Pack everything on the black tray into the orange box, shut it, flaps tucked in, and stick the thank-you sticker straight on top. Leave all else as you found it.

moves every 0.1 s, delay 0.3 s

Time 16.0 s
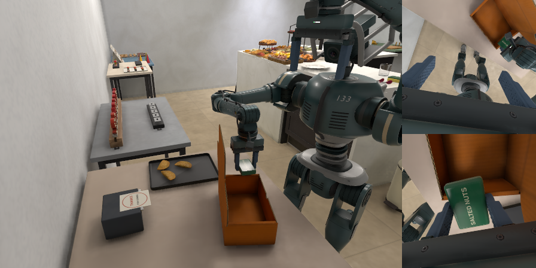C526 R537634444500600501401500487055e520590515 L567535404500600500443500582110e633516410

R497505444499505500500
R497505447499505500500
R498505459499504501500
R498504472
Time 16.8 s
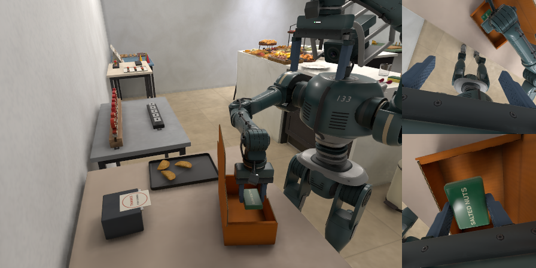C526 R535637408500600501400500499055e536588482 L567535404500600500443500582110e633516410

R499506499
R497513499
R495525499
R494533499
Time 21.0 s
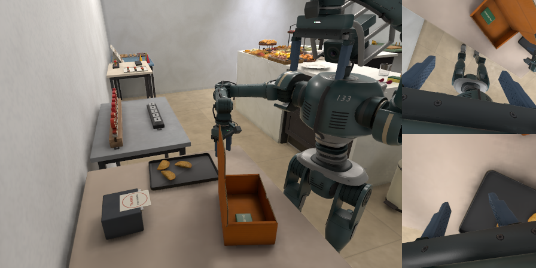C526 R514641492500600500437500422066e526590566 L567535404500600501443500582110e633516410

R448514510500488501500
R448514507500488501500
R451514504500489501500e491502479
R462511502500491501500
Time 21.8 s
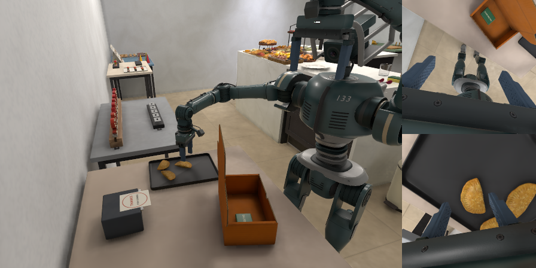C526 R475651502500600500465500406066e523592559 L567535404500600500443500582110e633516410

hold
R501503500500500500497
R502508500
R503514501500501500500
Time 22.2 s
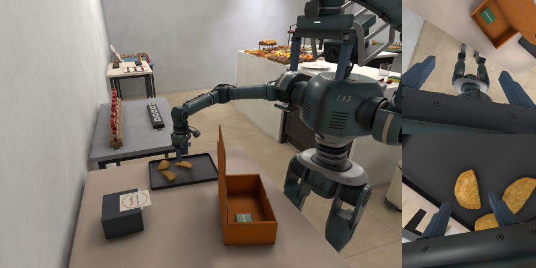C526 R473652502500600500467500406066e523593558 L567535404500600500443500582110e633516410

R503518501500502500500
R502519501
R501519500
R500514500
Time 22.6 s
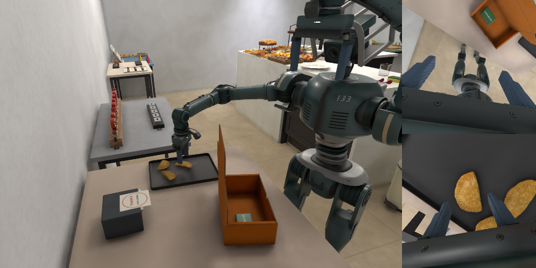C526 R474656502500600500466500406063e523594558 L567535404500600501443500582110e633516410

R500509500
hold
hold
hold
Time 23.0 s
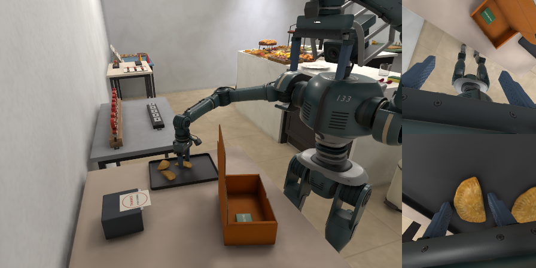C526 R474663503500600500465500406063e524597558 L567535404500600501443500582110e633516410

R500502500500500500479
hold
hold
hold
hold
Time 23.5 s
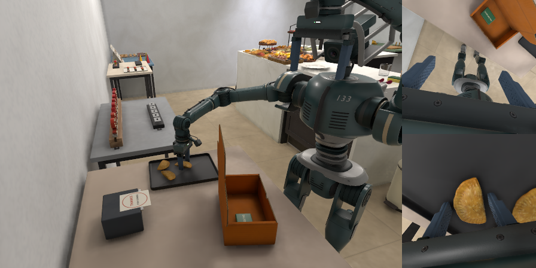C526 R475663503500600501465500406056e524597558 L567535404500600500443500582110e633516410

hold
hold
hold
R500496499
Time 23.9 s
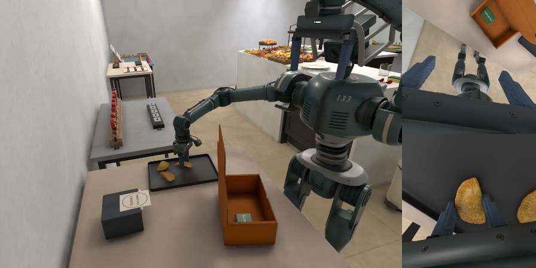C526 R475663503500600501465500406043e524597558 L567535404500600501443500582110e633516410

R502488499
R509478499500503500500
R519473498500506500500
R533474496500510500500
R545477494500512500500
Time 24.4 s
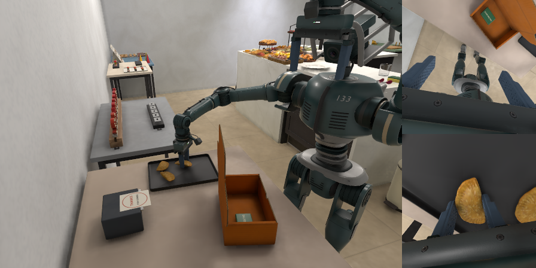C526 R476658502500600501464500407043e524595559 L567535404500600501443500582110e633516410

R551479492500514499500e506489517
R552480490500515499500e504491511
R553481487500516499500
R552481484500515499500
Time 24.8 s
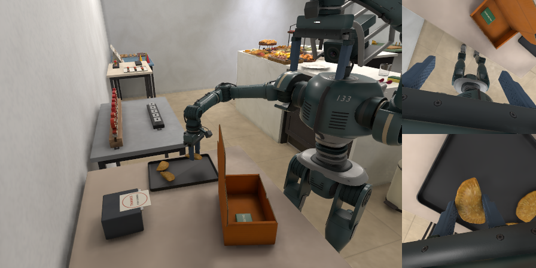C526 R492648499499600500449500414043e526591566 L567535404500600501443500582110e633516410

R550482480500515499500
R548482475500515499500
R544483469500514499500
R541485464500514499500
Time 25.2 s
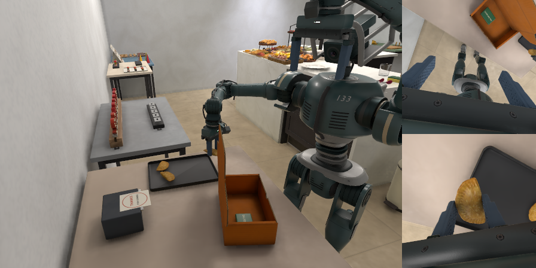C526 R514640493499600500431500427043e526590566 L567535404500600501443500582110e633516410

R535488458500514500500e486498452
R530491453500515500500e488497446
R523493449500515499500e492498442
R517496447500514499500e497499442
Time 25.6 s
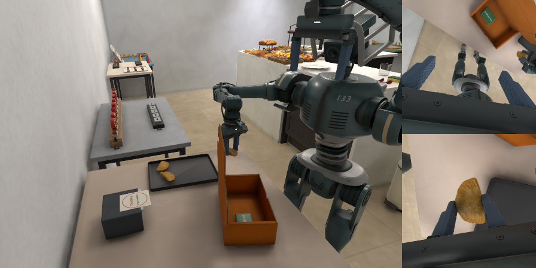C526 R530634478499600500418500442043e520590550 L567535404500600500443500582110e633516410

R511499445500514500500
R507501444499514500500
R503504444499514500500
R500505443499513500500
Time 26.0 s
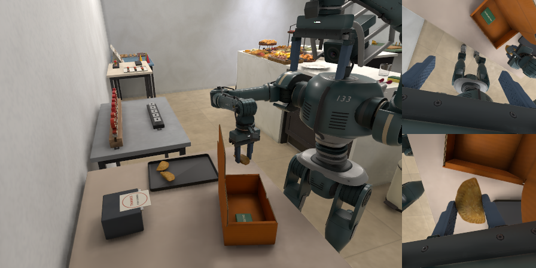C526 R537632455500600501408500461043e518589526 L567535404501600500443500582110e633516410

R497506444500513500500
R495507444499513501500
R493508444499513501500
R492508447499512501500
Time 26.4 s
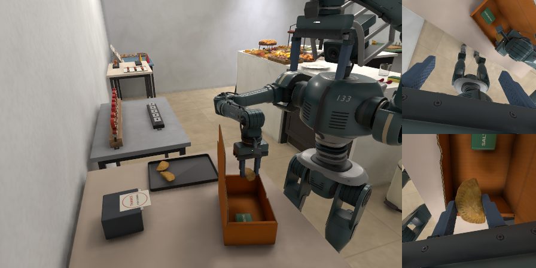C526 R538634432501600501402501479043e523589504 L567535404500600500443500582110e633516410

R493506459499509500500
R494505473499506500500
R496503487
R498501496499501501500
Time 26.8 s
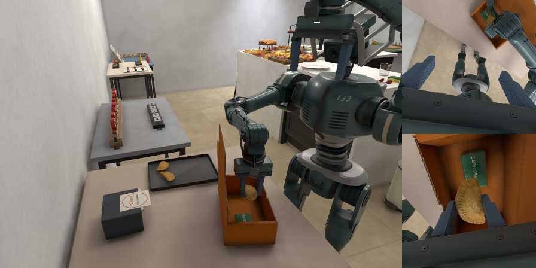C526 R535637411500600501400500496043e534589485 L567535404500600500443500582110e633516410

hold
R499500500
hold
R499501500
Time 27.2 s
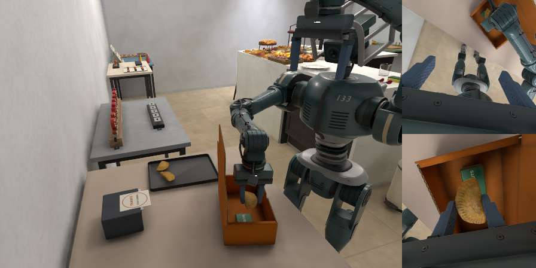C526 R534637408500600501400500499043e536588482 L567535404500600500443500582110e633516410

R498507500
R497516499
R495529499e502512498
R493538499e503515498
R494538499e503514500
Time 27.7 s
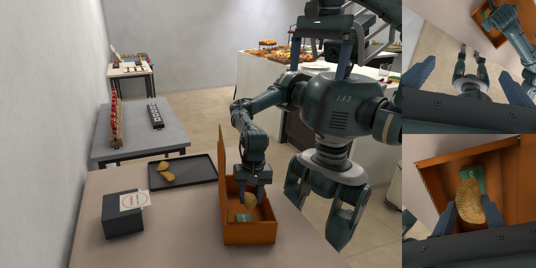C526 R533639408500600500400500499043e536590482 L567535404500600500443500582110e633516410

R496530499e504514498
R498519500e503511498
R499510500500500500511e502506499
Re500501500
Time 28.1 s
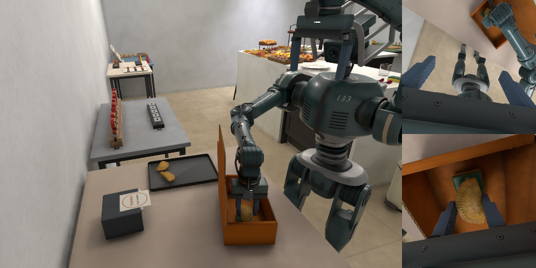C526 R531654407500600501400500499043e538596481 L567535404500600501443500582110e633516410

R500501500
hold
hold
hold
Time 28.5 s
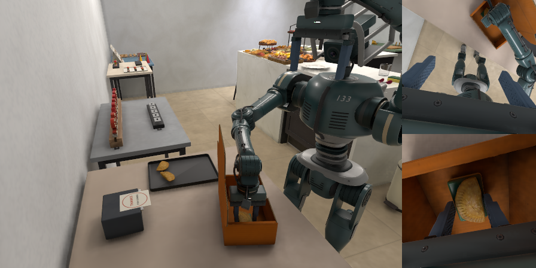C526 R531658407500600501400500499054e538597481 L567535404500600501443500582110e633516410

hold
R500495500
R500488500
R502474500
R504462501
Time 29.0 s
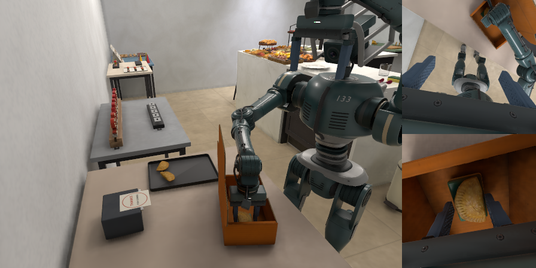C526 R531658407500600501400500499054e538597481 L567535404500600501443500582110e633516410

R505453505
R506455512500499500500
R505466527500496500500e480486523
R505479542500494500500e473493537
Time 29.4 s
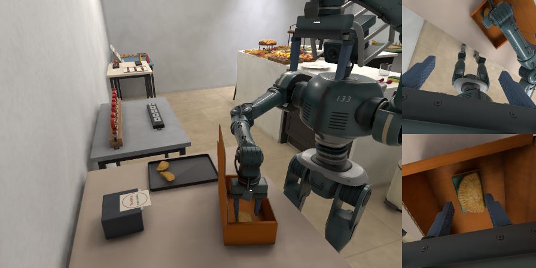C526 R532646408500600501400500499054e536591482 L567535404500600501443500582110e633516410

R504488553501494500500e471498548
R505492557501493500500
R504493558501493499500
R502494558501493499511
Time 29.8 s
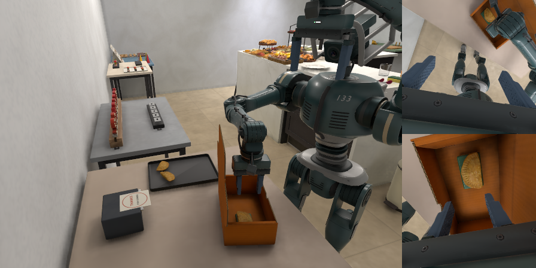C526 R534633420499600500400499493054e526587497 L567535404500600501443500582110e633516410

R499495558501493499500
R497496558501492499500
R494498557501492499500
R490499557501492500500
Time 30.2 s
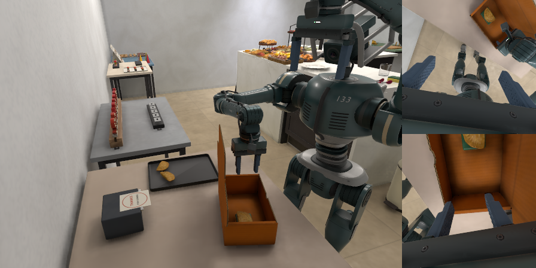C526 R536629444499600500401499483061e519588518 L567535404500600501443500582110e633517410

R483501554500493500500e503498559
R475504550500493499500e507498558
R466509542501493499500e510500548 Le501498499
R458513532501492500500e510503537
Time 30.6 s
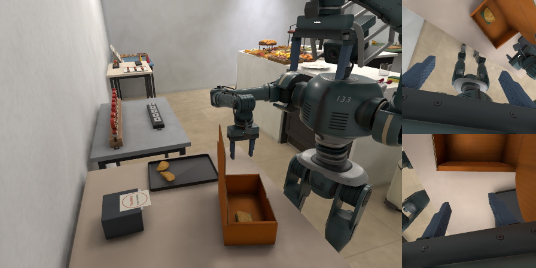C526 R533628467499600500404499472065e519588542 L567535404500600501443500582110e633516410

R451514520501492500500e507503523
R448517512500493500500e503503508
R446518504500493500500
R445517498500493501500
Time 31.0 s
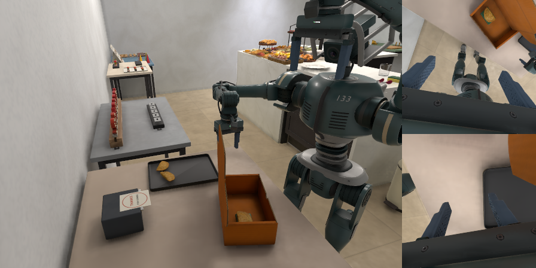C526 R519632484500600500407500462065e523589558 L567535404500600500443500582110e633515410

R445518494500492501500
R445518492500492501500
R445517490500493501500
R446517489500493501500
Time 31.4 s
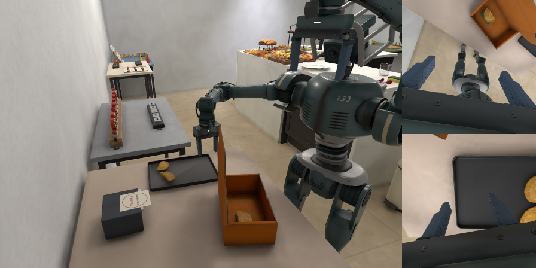C526 R496639486500600500412501453065e522591554 L567535404500600500443500582110e633516410

R447516488500493501500
R450515488500493501500
R460512490500494502500
R472509493500496502500
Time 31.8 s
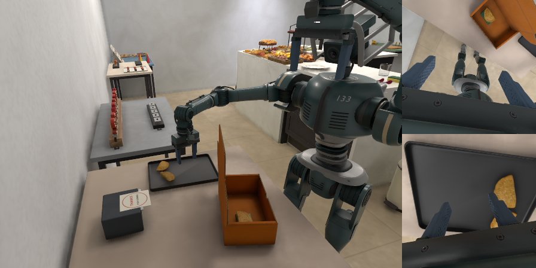C526 R474647483501600501417501444065e519593540 L567535404500600500443500582110e633516410

R484505495
R494501497
hold
hold
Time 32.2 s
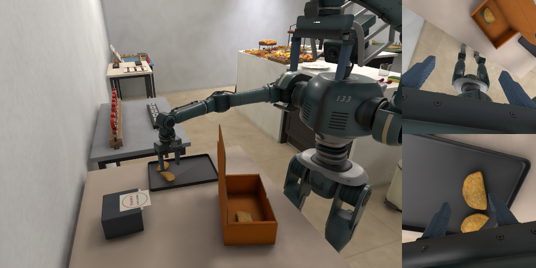C526 R459651481500600501422501438065e519593524 L567535404500600500443500582110e633516410

R500503500500500500497
R500508500
R500514499500501499500
R501519499
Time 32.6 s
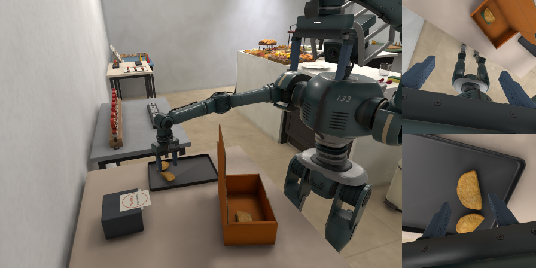C526 R458651480499600501422500438065e519593524 L567535404500600500443500582110e633516410

R501520499
R500519500
R500514500
R500509500
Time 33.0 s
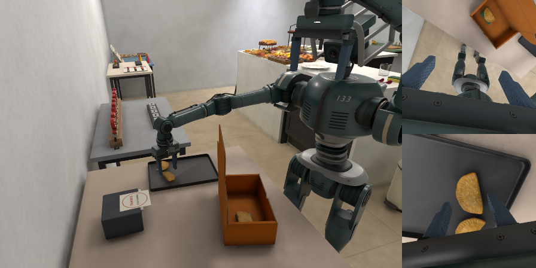C526 R458658480500600501421501439062e520596522 L567535404500600501443500582110e633516410

hold
R500501500
hold
hold
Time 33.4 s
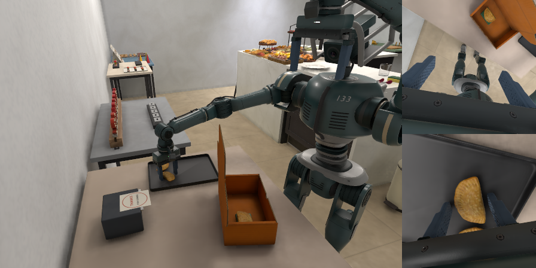C526 R458663480500600501421501439062e520598521 L567535404500600501443500582110e633516410

R500501500
hold
hold
R500501500500500500480
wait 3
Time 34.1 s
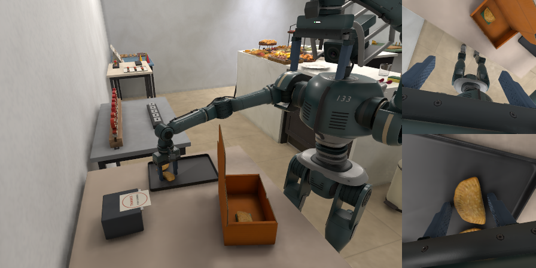C526 R458663480500600501421501439059e520598521 L567535404500600500443500582110e633516410

hold
hold
hold
hold
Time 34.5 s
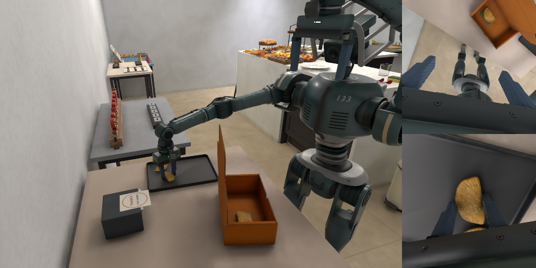C526 R458663480500600501421501439043e520598521 L567535404500600501443500582110e633516410

R500495500
R501488501e497492508
R507478504500502501500
R516473509500503501500
R527474515499504502500
R534478520499505502500
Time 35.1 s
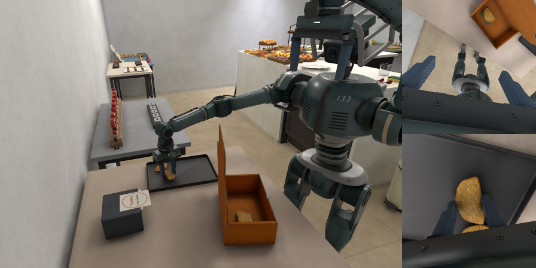C526 R459658481500600501421501439043e519596525 L567535404500600501443500582110e633516410

R541480522499506502500
R546480520499506501500
R550480516499507501500e510492542
R551480512499508502500e510490535
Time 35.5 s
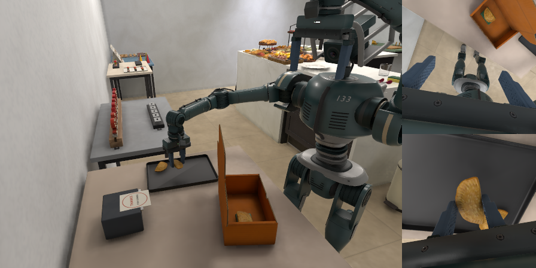C526 R473648488496600500417497445043e520593547 L567535404500600501443500582110e633516410

R552480506499508502500
R553481499499507502500
R553482491499507502500
R551484484499508502500
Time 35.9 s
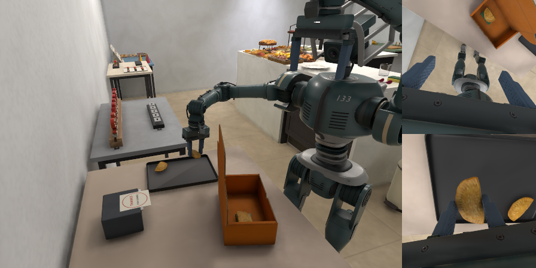C526 R494640492492600499411493454043e524590562 L567535404500600501443500582110e633516410

R548486475499509502500
R544489468499509503500
R539492461499508503500e487500454
R535494456499508503500e488498446
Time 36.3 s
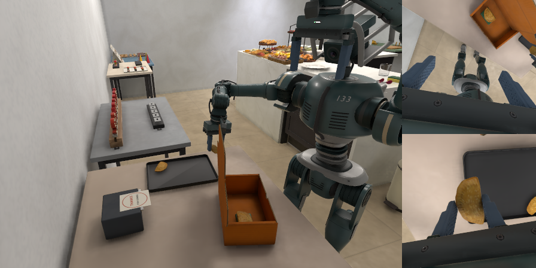C526 R514633486488599499407488465043e524589561 L567535404500600500443500582110e633516410

R528496452498509503500e491497443
R521499449498509503500e495492442
R511502446499509503500e500490441
R502505445499509503500e505494443
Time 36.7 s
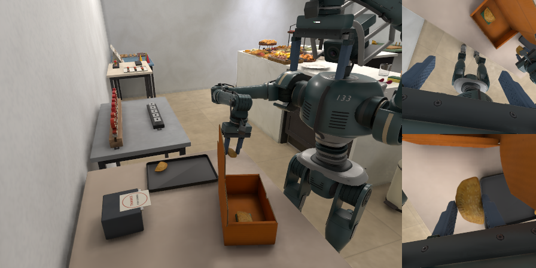C526 R529631468483598499404483476043e518589540 L567535404500600500443500582110e633516410

R494508446498510504500e508500450
R487510448498510504500e511501453
R486509457498508503500
R489506470498505502500
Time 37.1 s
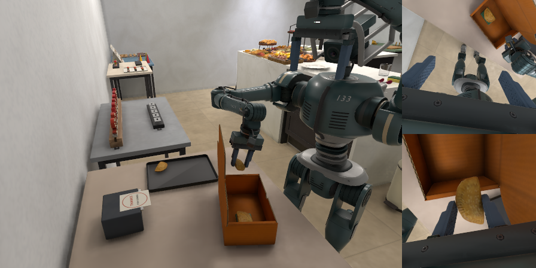C526 R530632446478597501403478490043e519586516 L567535404500600500443500582110e633516410

R494504484
R497502494499501501500
hold
hold
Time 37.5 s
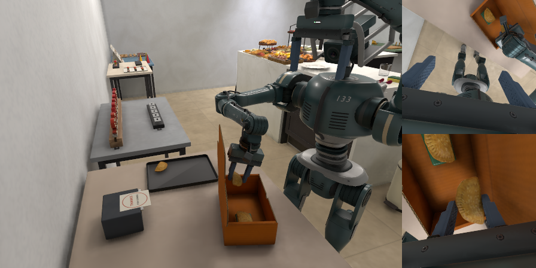C526 R526635432475597501403475498043e523587504 L567535404500600501443500582110e633516410

R499506500
R498513500
R496525500
R494534499
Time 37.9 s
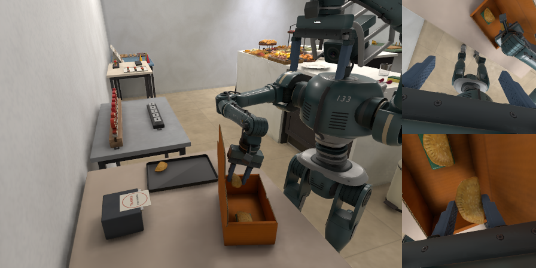C526 R525636432474597501403474499043e523587504 L567535404500600500443500582110e633516410

R494539499
R494537499
R496531499
R498523500
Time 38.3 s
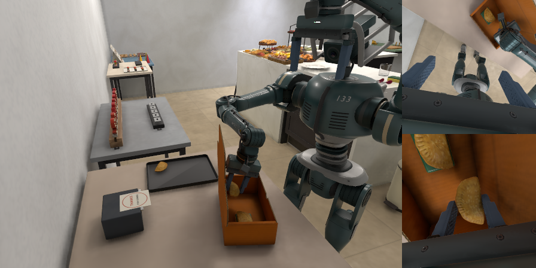C526 R523649432474597501403474499043e523594504 L567535404500600501443500582110e633516410

R499515500
R499508500500500501510
R500503500
hold
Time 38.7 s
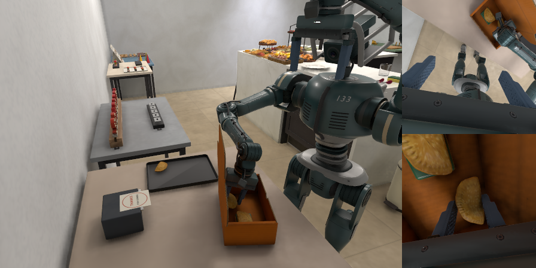C526 R522659432474597501403474499043e524599505 L567535404500600501443500582110e633516410

hold
R500500500
hold
hold
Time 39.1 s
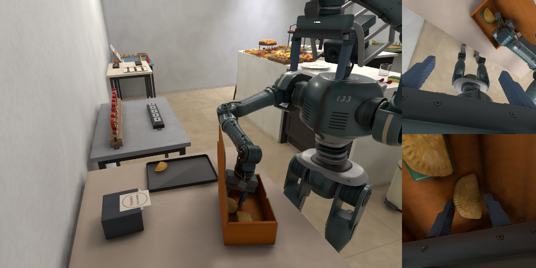C526 R522660432473596501404473499053e525599504 L567535404500600501443500582110e633516410

R500495500
R501488500
R501474500e497485500
R503462501e496479501
R505453503e496477501
R508452507500500499500e495476506
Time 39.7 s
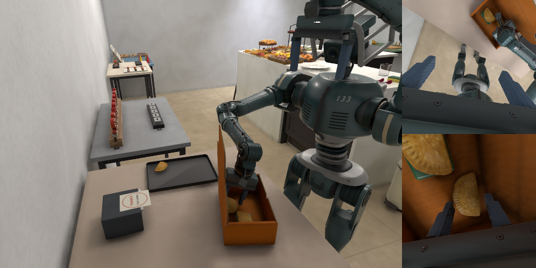C526 R522655432473596501404473499053e524597504 L567535404500600501443500582110e633516410

R511462520500501498500e493484515
R515476534500502497500e491493526
R517488546500502496500e489498538
R515494552500502496500
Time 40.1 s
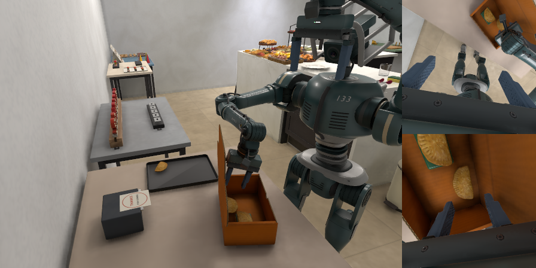C526 R525636435474597500403474499053e522588507 L567535404500600501443500582110e633516410

R508498555500502496500
R500499556500503496516
R490501554501503496500
R480503550501502496500
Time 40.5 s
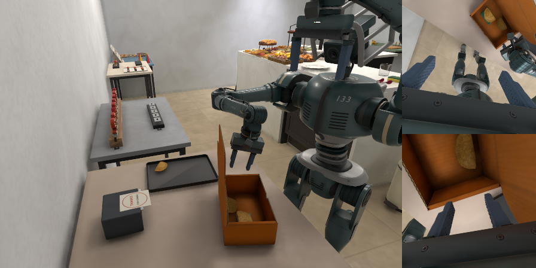C526 R531632455479598500402479502053e518588525 L567535404500600501443500582110e633516410

R469506545501502495500
R461507538500502496500
R455508532500502496500
R451509526500502497500e509499528
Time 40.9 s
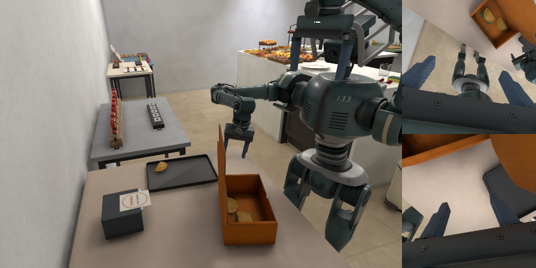C526 R524633476485599501401485505069e520588549 L567535404500600501443500582110e633516410

R448510521500502497500e506498517
R448511516500502498500e503499508
R446511513500502498500
R446511510500502498500
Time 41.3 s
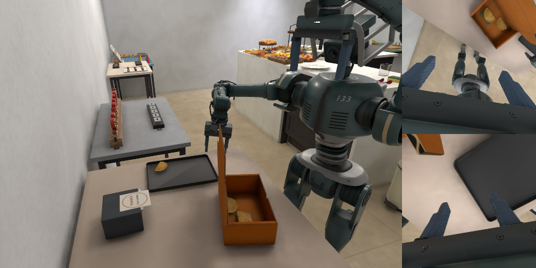C526 R505637488490600501401490508069e524588561 L567535404500600500443500582110e633516410

R446512508500502498500
R445513507500502498500
R445513505500502498500
R446513504500501498500
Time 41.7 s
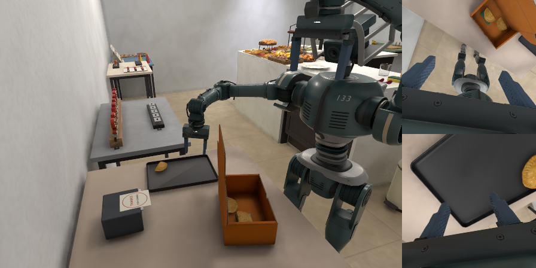C526 R483642494494600501401494511069e523589558 L567535404500600500443500582110e633516410

R452513502500501499500
R459512501500501499500
R464511501
R471509501500501500500
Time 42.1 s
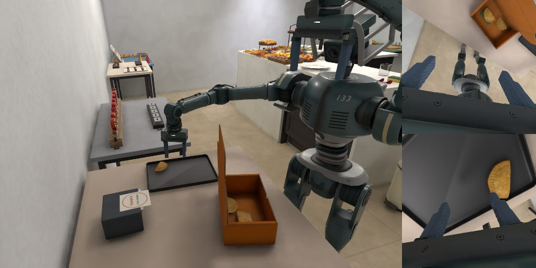C526 R461647497498600501401498513069e519591544 L567535404500600500443500582110e633516410

R478506500
R487503499
R495501499
R499500499
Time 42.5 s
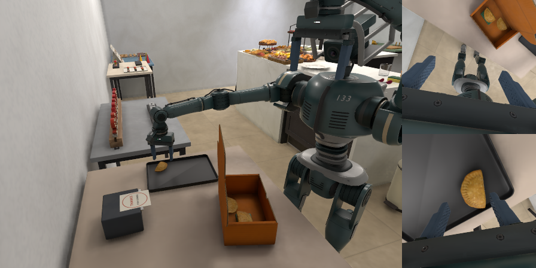C526 R449651498500600500401500514069e518591526 L567535404500600500443500582110e633516410

hold
R500501499500500500493
R500503499
R501506499500501501500
